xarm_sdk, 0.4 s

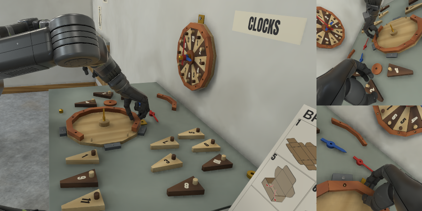R 541 -98 31, 1 1 -100, 100 -2 1, 15, tips 15 31 124, 23 60 125, 6 60 125, -10 43 56, -22 42 51. L 417 201 123, 0 1 -100, -65 76 1, 33, tips 15 -22 124, 24 -71 126, 6 -71 125, -10 -40 66, -21 -39 59. Base. Camera 276 -943 455, 36 85 -39, 93 -36 5
right.set_servo_cartesian([540.6, -98.0, 30.5, 179.2, -0.5, 88.9])
right.set_gripper_position(129)
right.move_thumb(15.1, 30.5, 124.0)
right.move_index(22.9, 59.8, 125.2)
right.move_middle(6.3, 60.4, 124.8)
right.move_ring(-10.0, 42.9, 55.7)
right.move_little(-21.9, 41.9, 50.7)
left.set_servo_cartesian([417.4, 200.7, 122.5, 179.6, 0.1, -139.8])
left.set_gripper_position(294)
left.move_thumb(14.7, -22.5, 123.9)
left.move_index(23.9, -70.6, 125.9)
left.move_middle(6.0, -70.7, 125.3)
left.move_ring(-9.7, -40.0, 65.7)
left.move_little(-21.5, -39.0, 59.5)
base.move(0.0, 0.0, 0.0)

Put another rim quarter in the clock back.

right.set_servo_cartesian([540.2, -98.0, 27.5, 179.2, -0.6, 88.8])
right.set_gripper_position(0)
right.move_thumb(17.1, 41.5, 121.0)
right.move_index(22.9, 53.8, 123.2)
right.move_middle(6.3, 55.3, 122.8)
right.move_ring(-10.1, 43.2, 55.6)
right.move_little(-21.6, 41.9, 50.6)
left.set_servo_cartesian([425.4, 197.5, 120.6, 180.0, 0.2, -138.8])
left.set_gripper_position(280)
left.move_thumb(14.7, -24.5, 123.9)
left.move_index(23.9, -69.6, 124.9)
left.move_middle(6.0, -70.0, 125.1)
left.move_ring(-9.7, -40.0, 65.3)
left.move_little(-21.6, -39.0, 59.5)
base.move(-0.1, -0.1, 0.0)
